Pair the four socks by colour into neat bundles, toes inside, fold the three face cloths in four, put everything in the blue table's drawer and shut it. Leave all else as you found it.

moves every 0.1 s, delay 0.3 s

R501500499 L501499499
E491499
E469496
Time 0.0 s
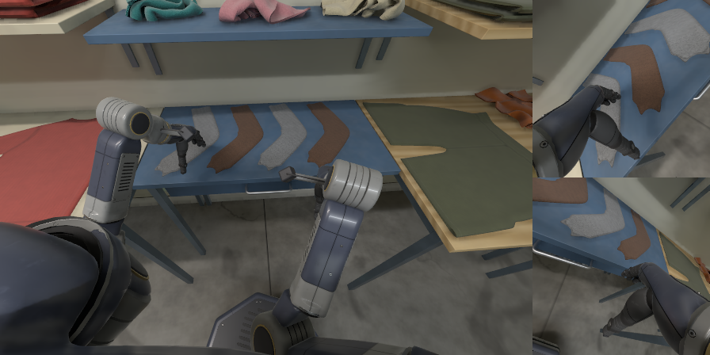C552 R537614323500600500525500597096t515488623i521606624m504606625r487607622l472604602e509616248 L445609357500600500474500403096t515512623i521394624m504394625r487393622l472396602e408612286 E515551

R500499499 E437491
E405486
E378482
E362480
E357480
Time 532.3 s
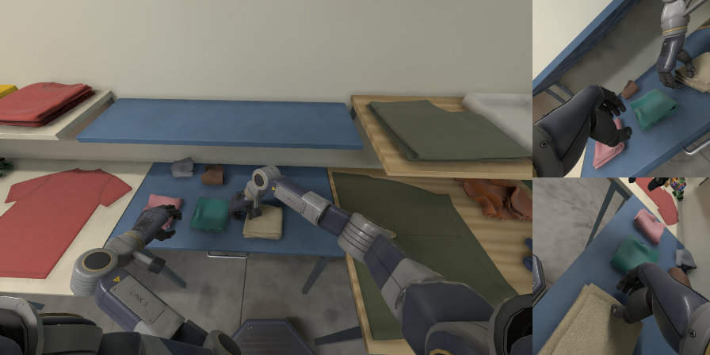C548 R480668347513599499401513506030t515524624i521569625m504569625r487570621l473572610e558610299 L429642325508592539481540410030t515476624i521430625m504431625r488430621l473429609e477631244 E500548

Re501497502
Re504493505
Rt500499500i500501500m500501500r500501500l500501500e505491507
R500496499501500501500t500498500i500503500m500503500r500503500l500503500
R501491498502501503500
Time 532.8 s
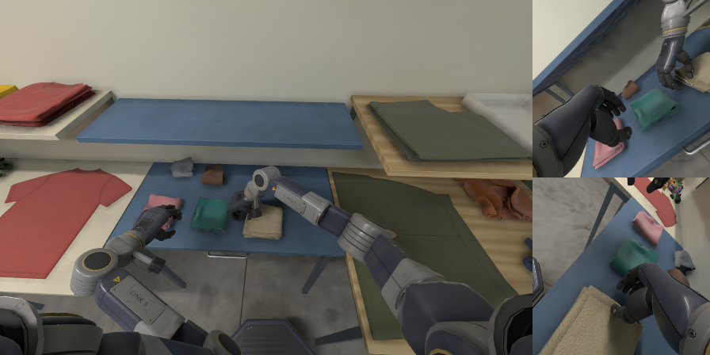C548 R479669347511599499401511506030t515524624i521569625m504569625r487570621l473572610e558610299 L429642325508592539481540410030t515476624i521430625m504431625r488430621l473429609e477631244 E500548

R502483498503502506500
R502473497506503508500t500499500
R503471496506505510500
R505476496504506512500
R508481496503507513500
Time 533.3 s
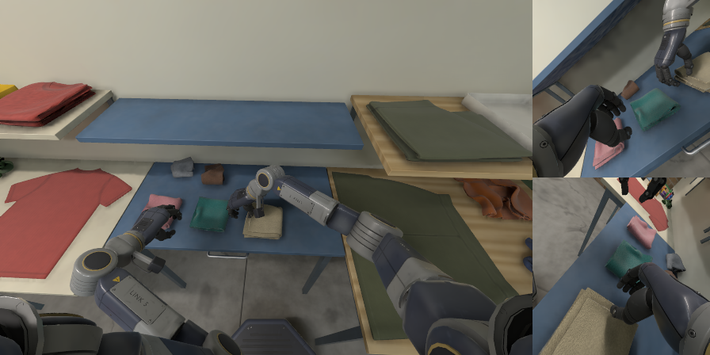C548 R479663347504600503400504509035t515522624i521572625m504572625r487572621l473575610e563609300 L429642325508592539481540410030t515476624i521430625m504431625r488430621l473429609e477631244 E500548

R512484495502508514500
R516487493502509514500
R519489492503510513500
R521491491504511513500
R523492491504511512500
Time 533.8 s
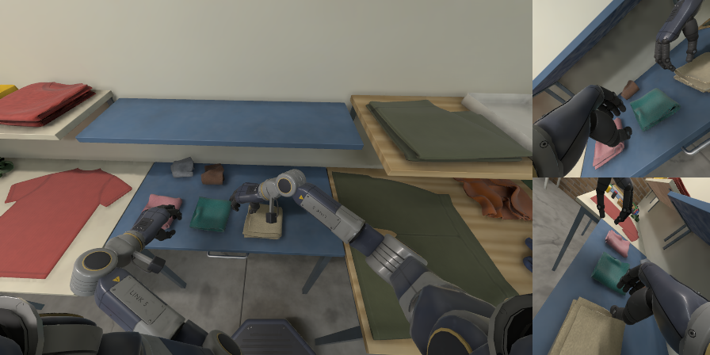C548 R482651346481598512405479522035t515522624i521572625m504572625r487572621l473575610e574617289 L429642325508592539481540410030t515476624i521430625m504431625r488430621l473429609e477631244 E500548

R525492490504511512500
R526493490504511512500
R525494490505512510500
R523495490505511509500
R522492491505511509500
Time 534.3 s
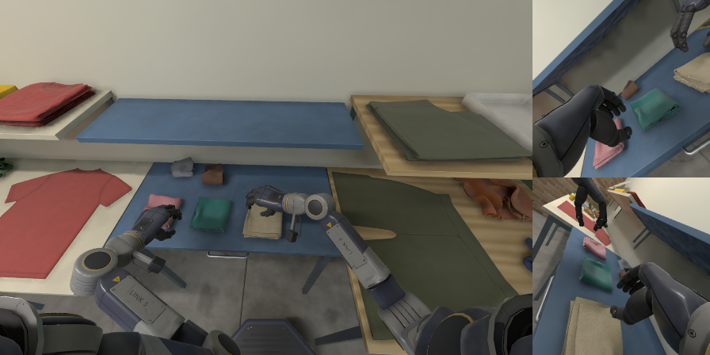C548 R494646342462589525420454538035t515522624i521572625m504572625r487572621l473575610e577631262 L429642326508592539481540410030t515476624i521430625m504431625r488430621l473429609e477631244 E500548

R520491492505511508500e414495463
R519492490505511507500e428486474
R520494488505512507500
R522494489506512507500
R521493489506512507500
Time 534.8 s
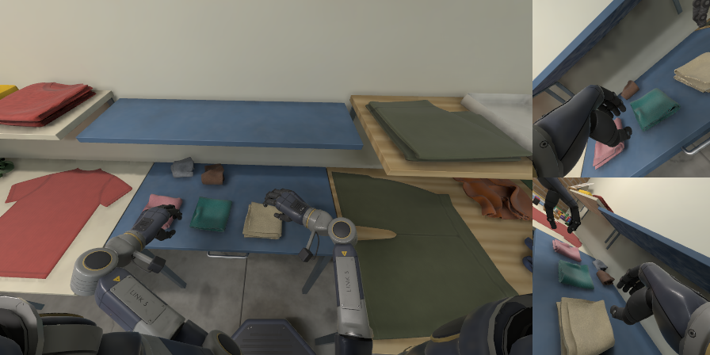C548 R507641339454577544440437549035t515522624i521572625m504572625r487572621l473575610e542636233 L429642326508592539481540410030t515476624i521430625m504431625r488430621l473429609e477632244 E500548

R521493489506513506500
R521493489507513505500e468479491
R521493489507514505500e465476498
R522493489507514505500e467475502
R522492490507514505500e474478502
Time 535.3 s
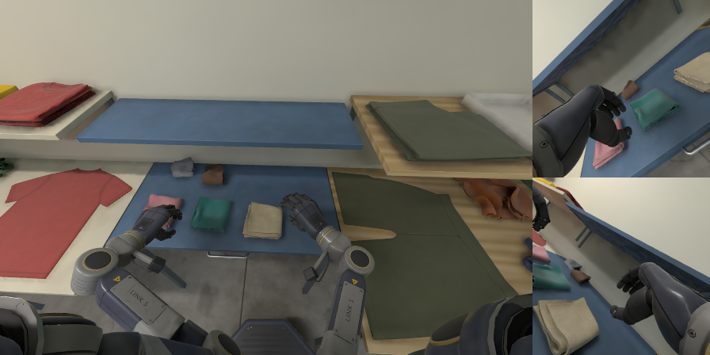C548 R519636334459565564462424552035t515522624i521572625m504572625r487572621l473575610e518625224 L429642326508592539481540410030t515476624i521430625m504431625r488430621l473429609e477632244 E500548

R522492490507515504500e481482499
R522492489507515503500e485484496
R522492489507515502500
R522492490507515502500
R520494491506514502500
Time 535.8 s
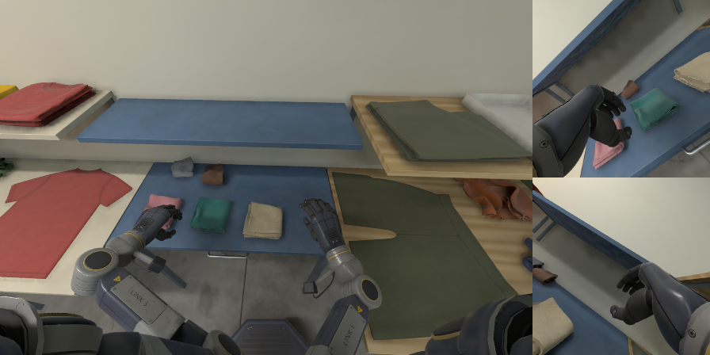C548 R532631329474551582484414549035t515522624i521572625m504572625r487572621l473575610e502613223 L429642326508592539481540410030t515476624i521430625m504431625r488430621l473429609e477631244 E500548

R516495493505511501500
R511496495503508500500
R507498497501505500500
Re498498504
hold
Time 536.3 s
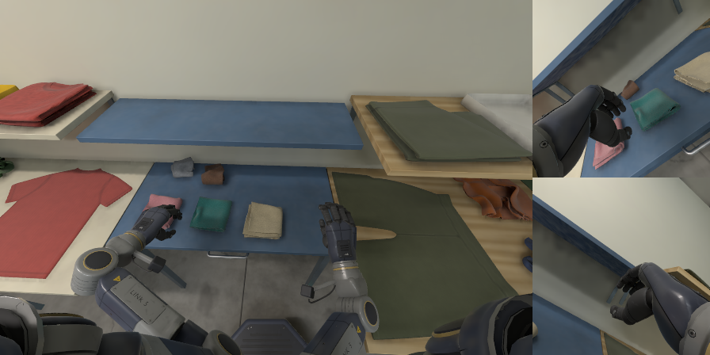C548 R543627325495541591497409541035t515522624i521572625m504572625r487572621l473575610e495605224 L429642326508592539481540410030t515476624i521430625m504431625r488430621l473429609e477632244 E500548

hold
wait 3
R500499498
hold
R500499499
hold
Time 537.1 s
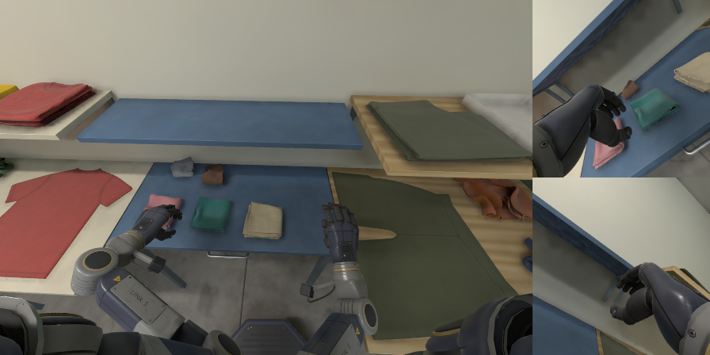C548 R544627325497541591498409541035t515522624i521572625m504572625r487572621l473575610e494604225 L429642326508592539481540410030t515476624i521430625m504431625r488430621l473429609e477632244 E500548

hold
B500501500
B499507500
B497516499
R498499498501500500500 B495526498
B493534497
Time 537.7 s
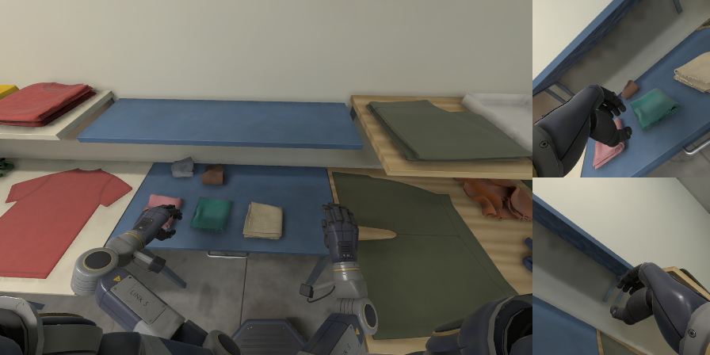C548 R544627325497541591499409541035t515522624i521572625m504572625r487572621l473575610e493603225 L429642326508592539481540410030t515476624i521430625m504431625r488430621l473429609e477631244 E500548

B491542497
B490549497
B490554497
B489558496
B488562496
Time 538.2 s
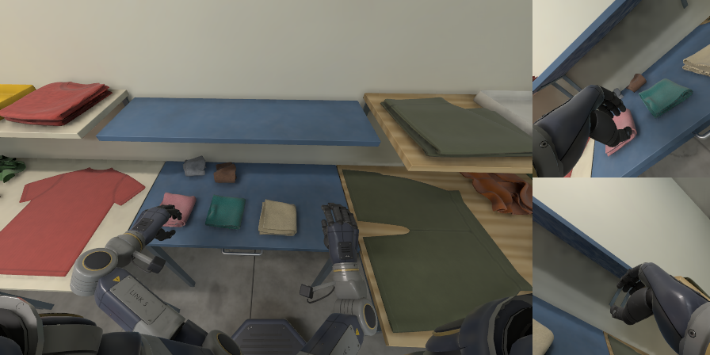C548 R544627324497540592499408540035t515522624i521572625m504572625r487572621l473575610e496603225 L429642326508592539481540410030t515476624i521430625m504431625r488430621l473429609e479632245 E500548

B487564496
B488563496
B488562495
B488560496
B489556496
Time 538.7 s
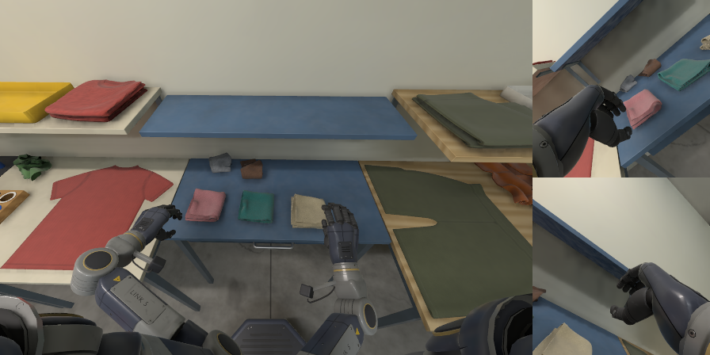C548 R544627324497540592499408540035t515522624i521572625m504572625r487572621l473575610e497603226 L429642326508592539481540410030t515476624i521430625m504431625r488430621l473429609e480631245 E500548

B490550497
B491544497
B493537497
B495528498
B496519499
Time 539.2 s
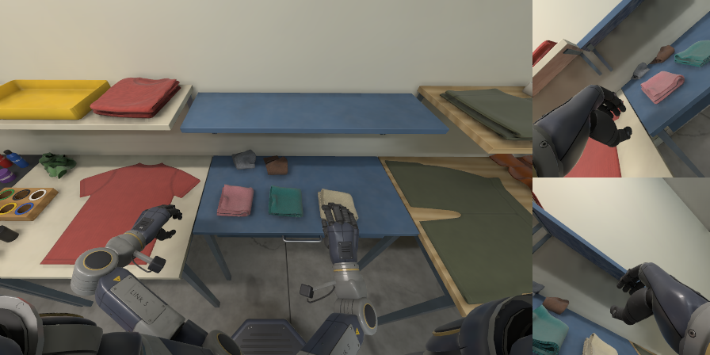C548 R544627325497540592498408540035t515522624i521572625m504572625r487572621l473575610e494603225 L430642326509591539481540410030t515476624i521430625m504431625r488430621l473429609e478632245 E500548

B498510499
hold
hold
R501500500
hold
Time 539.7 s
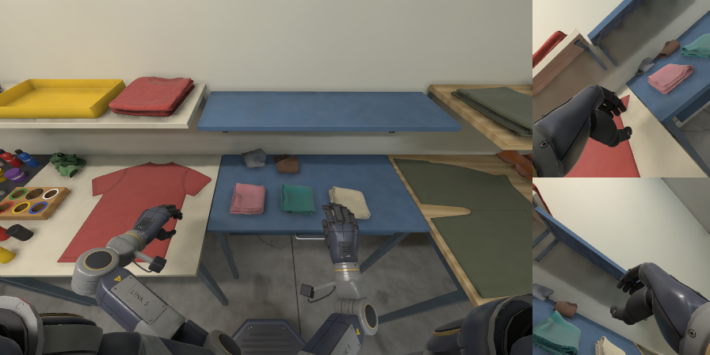C548 R545627325497540592498408540035t515522624i521572625m504572625r487572621l473575610e495604225 L430642326509591540481540410030t515476624i521430625m504431625r488430621l473429609e478631245 E500548

hold
hold
hold
hold
hold
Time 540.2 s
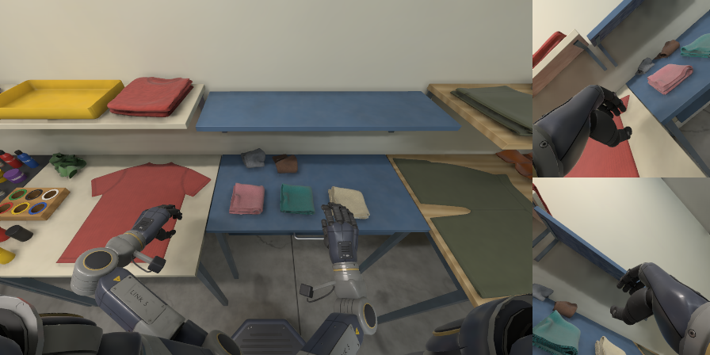C548 R544627325497540592499408540035t515522624i521572625m504572625r487572621l473575610e494603225 L429642326508592539481540410030t515476624i521430625m504431625r488430621l473429609e477632244 E500548

L501499500
L502497502502501501500
L505495506504503502500
L508493510505505503500
L510490513507506503500e498501501
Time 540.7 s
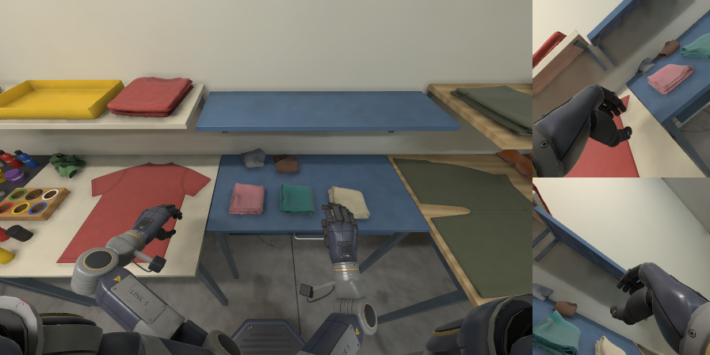C548 R544627325497540592499408540035t515522624i521572625m504572625r487572621l473575610e493603225 L429642326508591540481541411030t515476624i521430625m504431625r488430621l473429609e477632244 E500548

L513488516509507504500e500500502
L516486519511507505500e499500501
L519483521512508505500e497501500
L523480522514510505500e496501501
L526478523515510506500e496501501
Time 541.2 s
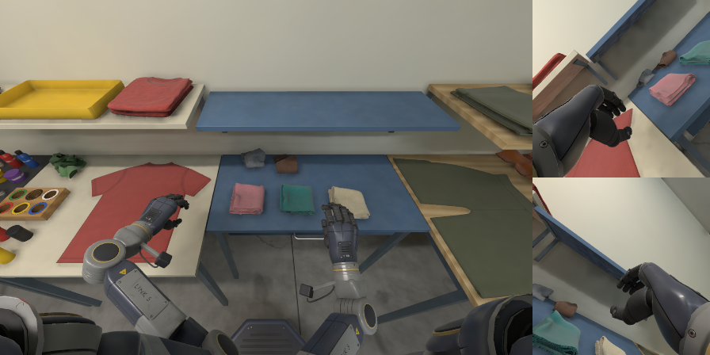C548 R544627325497540592499408540035t515522624i521572625m504572625r487572621l473575610e494603225 L435637334507586550469550419030t515476624i521430625m504431625r488430621l473429609e476632244 E500548

L529477523516510506500e496502501
L533475522518510505500
L537473521519510505500
L538474519519511507500
L532484515519510514500e485504497
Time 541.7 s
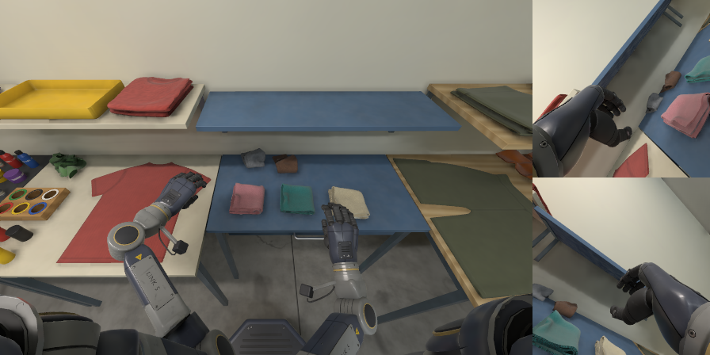C548 R544627325497540592499408540035t515522624i521572625m504572625r487572621l473575610e494603225 L449625348510570571450565443030t515476624i521430625m504431625r488430621l473429609e473633245 E500548

L521499510518508521500e479506493
L512511506516506526500e475506491
L507517504515506529500e473505490
L507519503516506530500e472504491
L506521501516506530500e471503490
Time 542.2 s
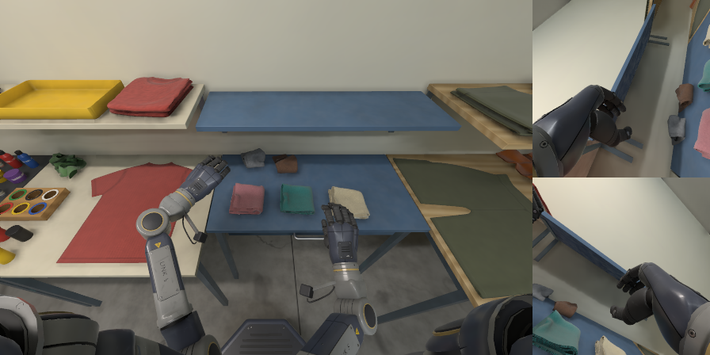C548 R544627325497540592499408540035t515522624i521572625m504572625r487572621l473575610e493603225 L465617358509546588424561477030t515476624i521430625m504431625r488430621l473429609e466635243 E500548

L505521500516506530500e469502490
L502520499517506530500e468500490
L499521497517505530500e467498489
L497521495516505530500e466496489
L496522494516505529500e465494489
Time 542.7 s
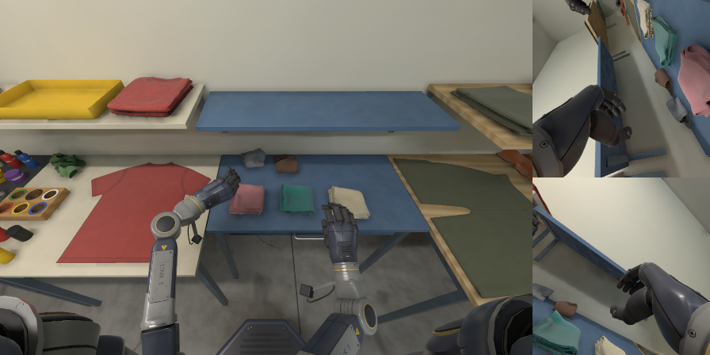C548 R544627325497540592499408540035t515522624i521572625m504572625r487572621l473575610e493603225 L468627360501520598401513498030t515476624i521430625m504431625r488430621l473429609e451637238 E500548

L498511495516501522500e467493490
L501484499512493501500e476494493
L503458503505486477500e488496497
L503450502500484463500e496498499
L501454498498486459500e499500500
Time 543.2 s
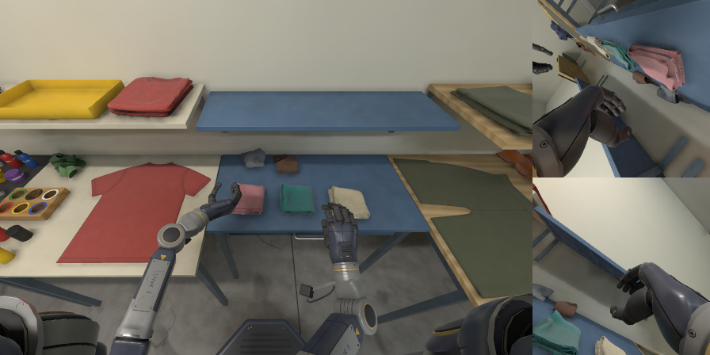C548 R544627325497540592499408540035t515522624i521572625m504572625r487572621l473575610e494603225 L466634358502490600406467499030t515476624i521430625m504431625r488430621l473429609e432634232 E500548

L499462495496488458500
L498471493494489459500
L498479491492490461500
L499486490491492463500e499500501
L501492489490493465500e499500502
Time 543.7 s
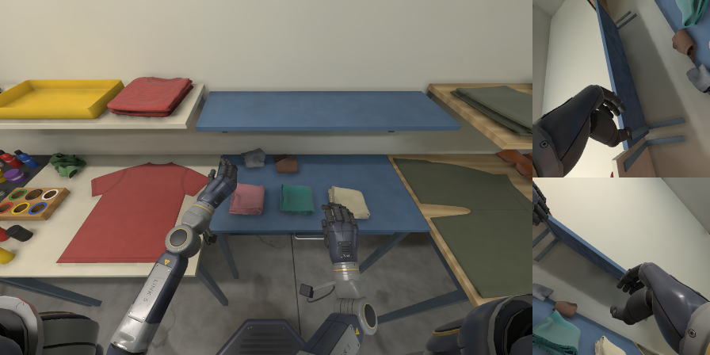C548 R544627325497540592499408540035t515522624i521572625m504572625r487572621l473575610e493603225 L465612358472505596410534472030t515476624i521430625m504431625r488430621l473429609e428633231 E500548

L502498487489494468500e500500501
L504502486489495471500
L506504486489495474500e500500501
L507506486488496477500e499499502
L508507486489497480500e499499501
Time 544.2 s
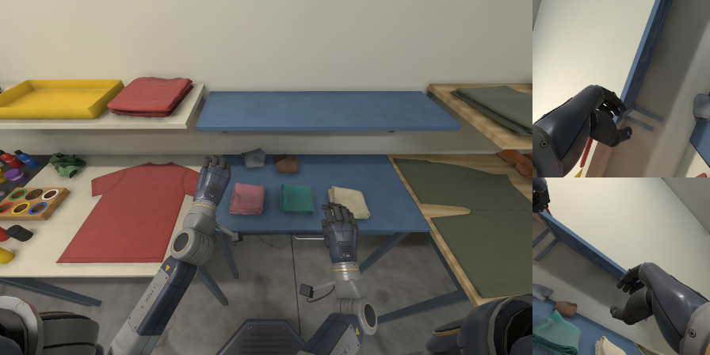C548 R544627325497540592499408540035t515522624i521572625m504572625r487572621l473575610e494603225 L465609351475543587454574450030t515476624i521430625m504431625r488430621l473429609e428633231 E500548

L508507486490497482500e499500500
L508507487491498485500
L507506488492499489500
L505504490494499491500
L504503493495499493500
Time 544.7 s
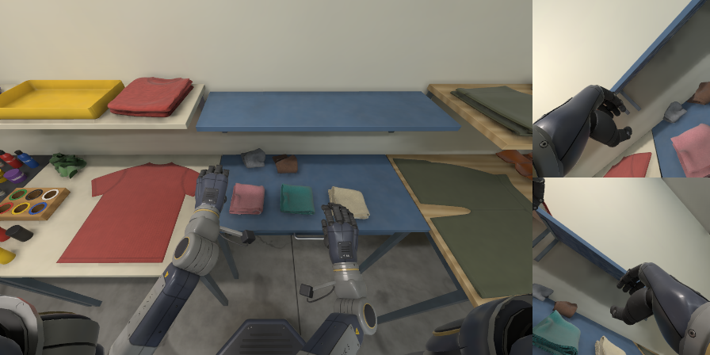C548 R544627325497540592499408540035t515522624i521572625m504572625r487572621l473575610e494603225 L469615344492567574489573433030t515476624i521430625m504431625r488430621l473429609e427633231 E500548

L503502495497499496500
hold
hold
hold
R500501499 L501501499
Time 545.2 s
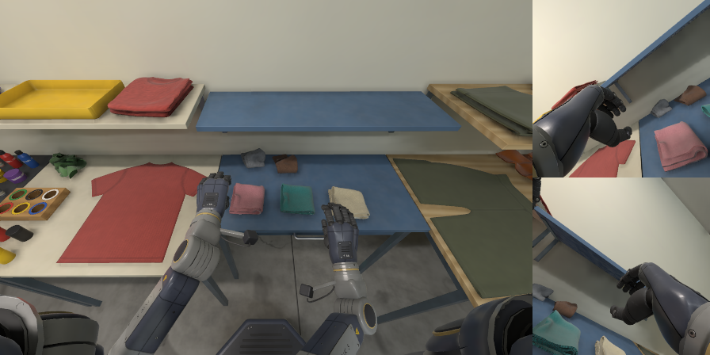C548 R544627325497540592499408540035t515522624i521572625m504572625r487572621l473575610e494603225 L472617340500574567500567426030t515476624i521430625m504431625r488430621l473429609e427633231 E500548

R500506499e500507500 L501506499e500507501
R501513499e500514500 L500512499e500515502
R501518499e500519500 L500518499e500520501
R501523499e501522500 L501523499e498520499
R500526499e502523500 L501526499e497519498
R500523499e501521500 L500523499e498519499
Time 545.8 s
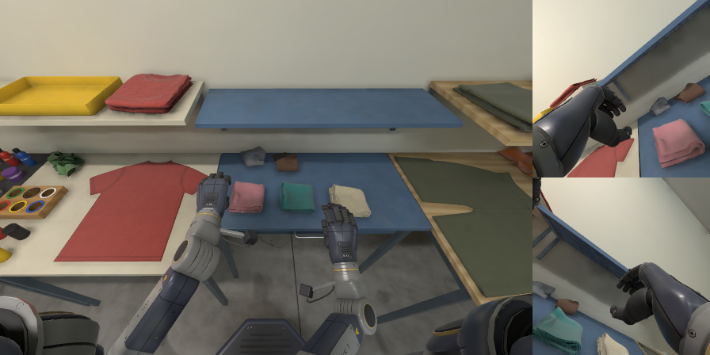C548 R544627325497540592499408540035t515522624i521572625m504572625r487572621l473575610e494602225 L472617340500574567500567426030t515476624i521430625m504431625r488430621l473429609e427632232 E500548

R501519499e500520500 L500520498e500520500
R501519499e500520500 L501519498e501521501
R500520499e500521500 L501520499e500521501
R500520499e500520500 L501520499e501521501
R501520499e500520500 L500520499e501521501
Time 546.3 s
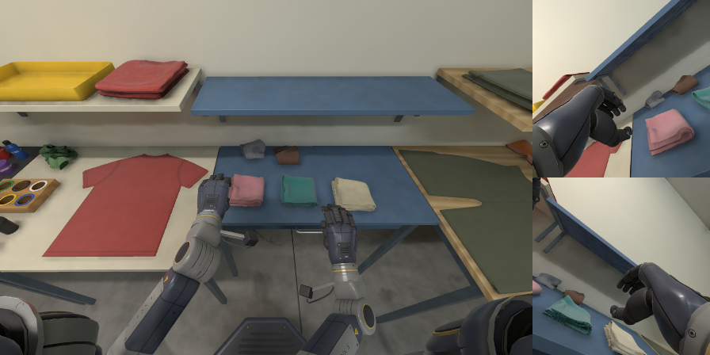C548 R544629325497540592499408540035t515522624i521572625m504572625r487572621l473575610e494603225 L472619340500574567500567426030t515476624i521430625m504431625r488430621l473429609e426631231 E500548

R501521499e500521500 L500520499e500521501
R501520499e500521500 L501520499e501521501
R500519499e500520500 L501519499e502521501
R500516499e499519499 L500515499e504522502
R501510499e499514499 L500510499e504518502
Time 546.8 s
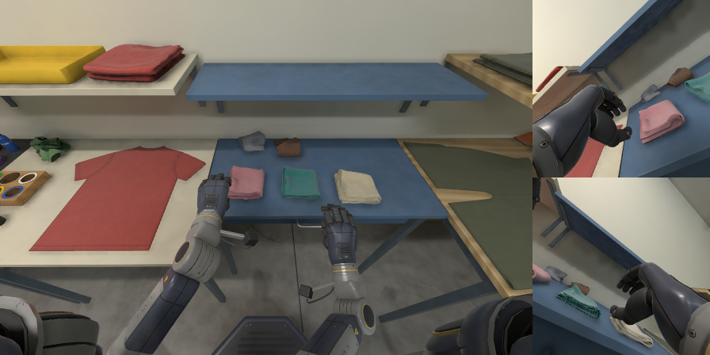C548 R544629325497540592499408540035t515522624i521572625m504572625r487572621l473575610e494604225 L472619340500574567500567426030t515476624i521430625m504431625r488430621l473429609e426633231 E500548

hold
hold
hold
hold
hold
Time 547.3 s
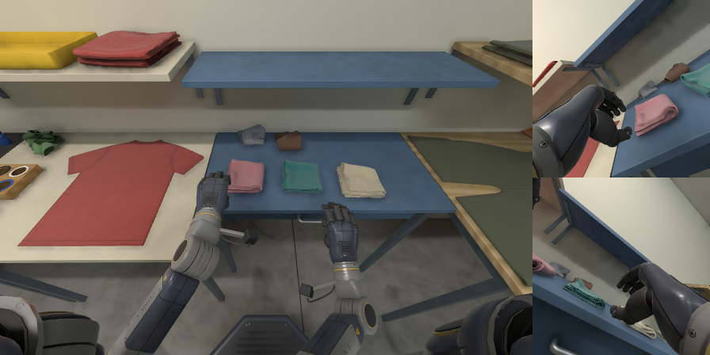C548 R544626325497540592499408540035t515522624i521572625m504572625r487572621l473575610e493603225 L472617340500574567500567426030t515476624i521430625m504431625r488430621l473429609e427633232 E500548

hold
R501499499501500499500
R501496498503499497500
R503492496505497493500
R504488494508496490500
R505484493511495487500
R505480490513494484500
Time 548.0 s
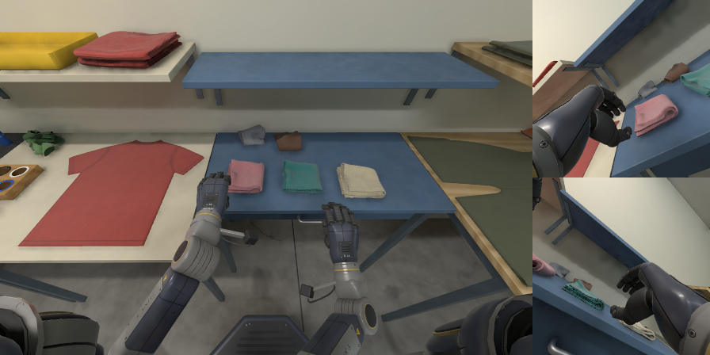C548 R544626325497538592496408538035t515522624i521572625m504572625r487572621l473575610e494604225 L472617340500574567500567426030t515476624i521430625m504431625r488430621l473429609e427633232 E500548

R504476488516493481500
R504472485520492479500
R503470484523492480500e529525498
R502468483525491482500e534526497
R502465480528490483500e538526500
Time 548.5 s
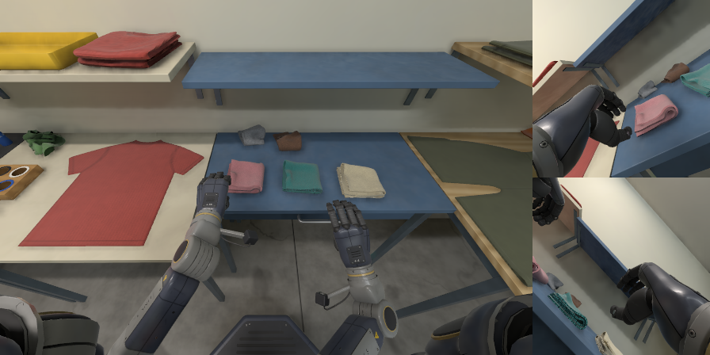C548 R546617321496522598471406520035t515522624i521572625m504572625r487572621l473575610e502613223 L472617340500574567500567426030t515476624i521430625m504431625r488430621l473429609e427633232 E500548

R502468480527490488500e537522501
R503483492518491506500e531514495
R505499507506491523500e525508488
R506511515498491529500e523505485
R505522515495495526500e521502484
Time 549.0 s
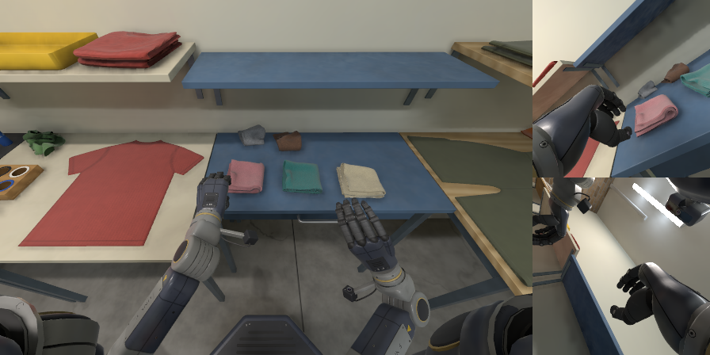C548 R547596310478474594440427466035t515522624i521572625m504572625r487572621l473575610e520626223 L472617340500574567500567426030t515476624i521430625m504431625r488430621l473429609e427633232 E500548

R504531511493500520500e519500483
R502537508492502515500e519500484
R501541508490503513500e520500486
R501543508488504511500e521499488
R500545506487504509500e521499490
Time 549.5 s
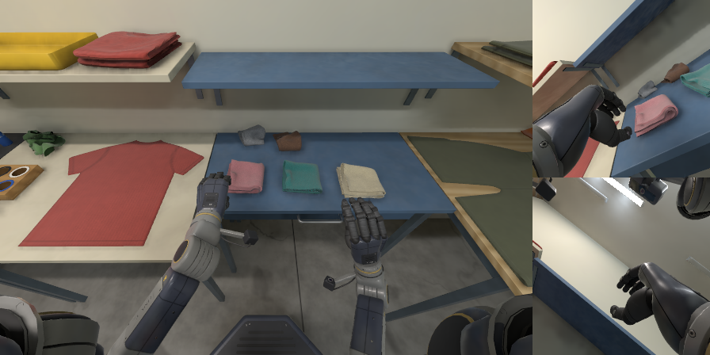C548 R549603316482465592481409462035t515522624i521572625m504572625r487572621l473575610e533629215 L472617340500574567499567426030t515476624i521430625m504431625r488430621l473429609e427633231 E500548

R499547504486504507500e520499492
R499547503485503505500e519500494
R499546501486503503500e519500496
R500543499486503502500e518500497
R500540498487503501500e516499498
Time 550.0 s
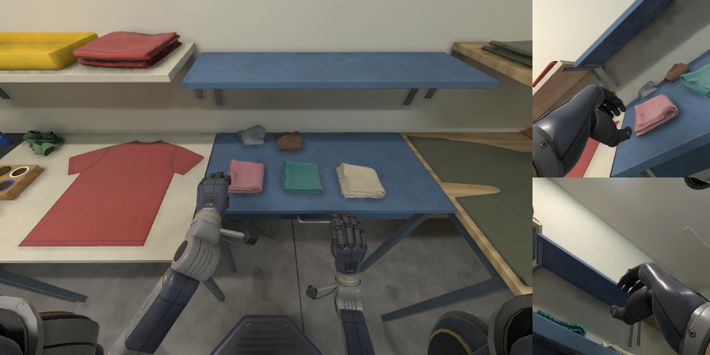C548 R550629321494484599498401484035t515522624i521572625m504572625r487572621l473575610e545629210 L472617340500574567500567426030t515476624i521430625m504431625r488430621l473429609e427633232 E500548

R500536497488502500500e514500499
R500531497490501499500e512500499
R501525496492501499500e510500500
R501519496493501499500e508499500
R501514497495501499500e505499500
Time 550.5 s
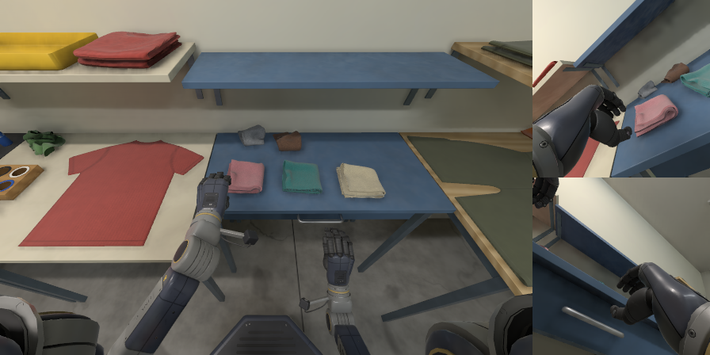C548 R550653321499510600502400510035t515522624i521572625m504572625r487572621l473575610e554629209 L472617340500574567499567426030t515476624i521430625m504431625r488430621l473429609e427633232 E500548

R500508498e503500500
R500502499499500500500
hold
hold
hold
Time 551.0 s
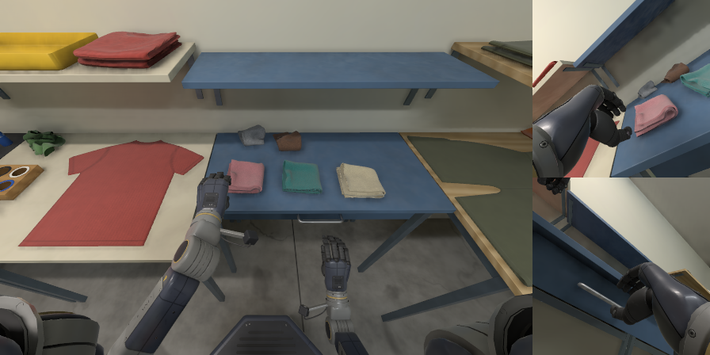C548 R550664319500520598500402520035t515522624i521572625m504572625r487572621l473575610e558629209 L472617340500574567499567426030t515476624i521430625m504431625r488430621l473429609e427633232 E500548

E494503
E473512
E447523
E432530
E438527
hold
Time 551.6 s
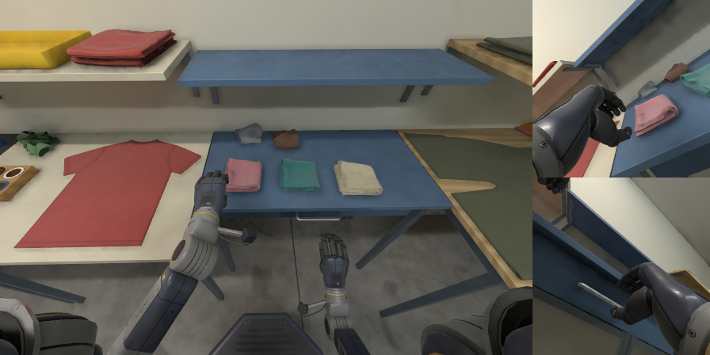C549 R547663321497521598499402521035t515522624i521572625m504572625r487572621l473575610e559628211 L468617339498574567502567426030t515476624i521430625m504431625r488430621l473429609e427633229 E498549

hold
hold
hold
hold
hold
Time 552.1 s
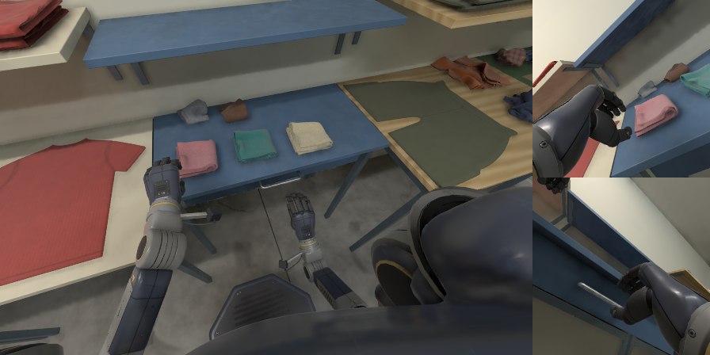C556 R521661332471521593494402520035t515522624i521572625m504572625r487572621l473575610e562626228 L440614328480574564522567429030t515476624i521430625m504431625r488430621l473429609e430630211 E482556

hold
R499500503
R497501509
R494501516
R492501522
R492501526
R492501527
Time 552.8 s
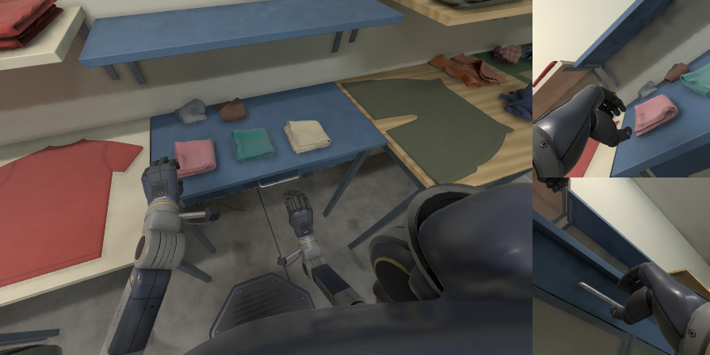C556 R520661333470521593494402520035t515522624i521572625m504572625r487572621l473575610e561627230 L439614327480574564522567429030t515476624i521430625m504431625r488430621l473429609e430630211 E482556

R492501526
R492501524
R494501518
R497500511
R499499504
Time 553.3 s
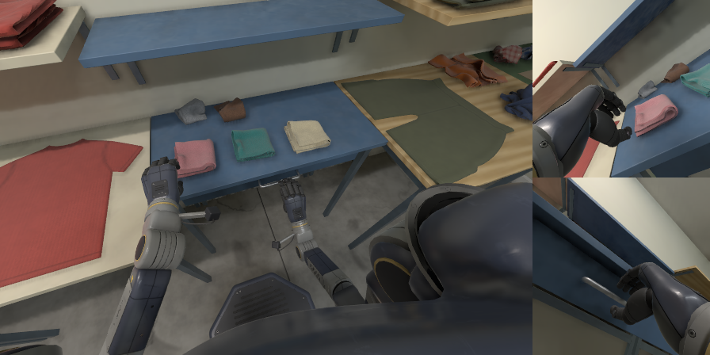C556 R516662348470521593494402520035t515522624i521572625m504572625r487572621l473575610e556631241 L440614327480574564522567429030t515476624i521430625m504431625r488430621l473429609e430630210 E482556

R500499500
hold
hold
Rt500505500i500495500m500495500r500495500l500497500
hold
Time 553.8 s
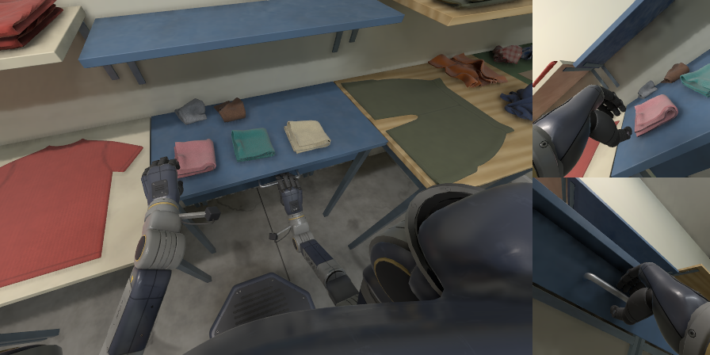C556 R514663353470521593494402520035t515522624i521572625m504572625r487572621l473575610e554633245 L440614327480574564522567429030t515476624i521430625m504431625r488430621l473429609e430630210 E482556

Rt500505500i500495500l500497500
Rt500505500i500495500m500495500r500495500l500496500
Rt500504500i500495500l500495500
Rt500504500i500495500m500495500r500495500
Rt500504500i500495500m500495500r500495500l500494499
Rt500504500i500495500m500495500r500495500l500494499
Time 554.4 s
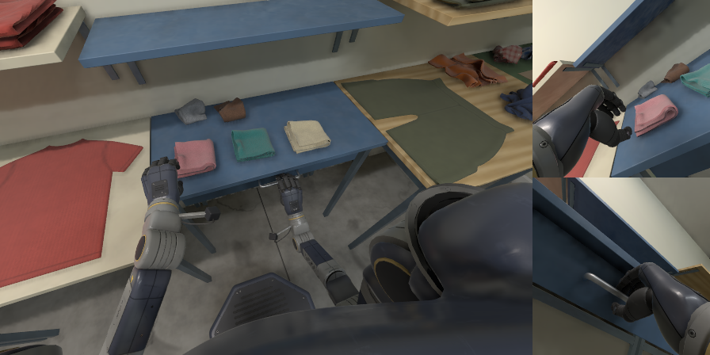C556 R514663353470521593494402520022t515528624i521565625m504566625r487566621l473570610e554633245 L440614327480574564522567429030t515476624i521430625m504431625r488430621l473429609e430630210 E482556

Rt500504500i500495500m500495500r500495500l500494500
Rt500505500i500495500m500495500r500495500l500496500
Rt500505500i500495500m500495500r500495500l500496500
Rt500505500i500494500m500495500r500499500l500495500
Rt500505500i500495500m500495500r500501500l500495500
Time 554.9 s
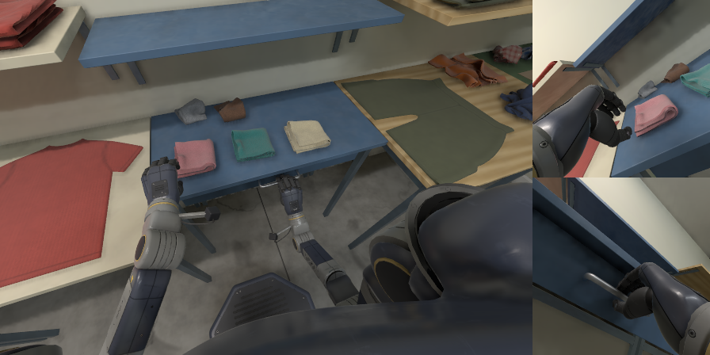C556 R514663353470521593494402520009t515534624i521558625m504558625r487559622l472561609e554633245 L440614327480574564522567429030t515476624i521430625m504431625r488430621l473429609e430630210 E482556

Rt500506498i500496498m500499499r500498499l500493500
Rt502521491i499488494m500496497r500497499l501499500
Rt504533482i498481490m500493495r501495498l501497499
Rt505536479i498480490m501492495r501495498l502496499
Rt505534480m501492496r501495498l501496499
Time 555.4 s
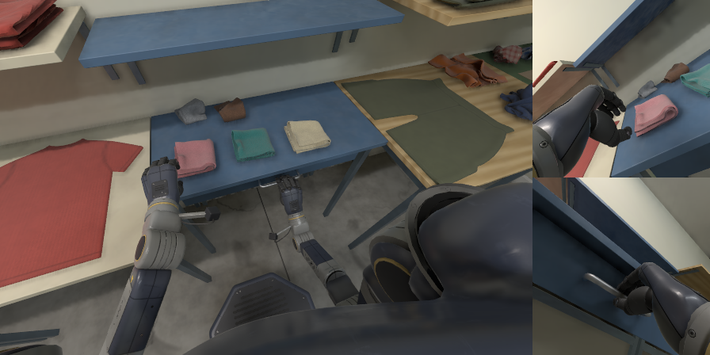C556 R514662354470521593494402520000t515538625i521554626m504553625r487557622l472556610e554633245 L440614327480574564522567429030t515476624i521430625m504431625r488430621l473429609e430630210 E482556

Rt504533482m501494497l501495498
R500498498500500501500l501493498
Rl501494498
hold
hold
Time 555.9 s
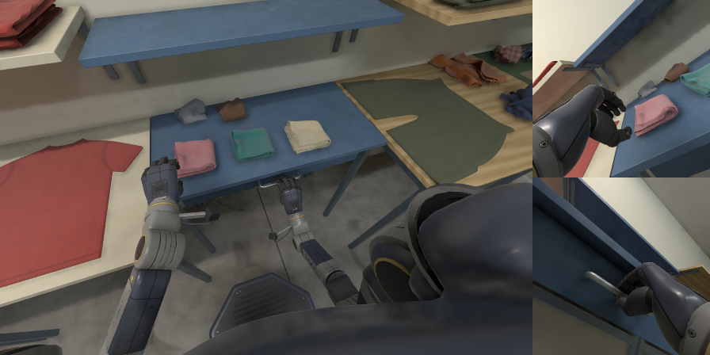C556 R514663354471521593493402520000t516542623i522552625m505550623r488555621l472558610e554633245 L440614327480574564522567429030t515476624i521430625m504431625r488430621l473429609e430630210 E482556

hold
Rm500496498l503494498
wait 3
R501498496t505533481m500494497l500497499
R501498494
R502498493
R502498492
R502498492
R502498492
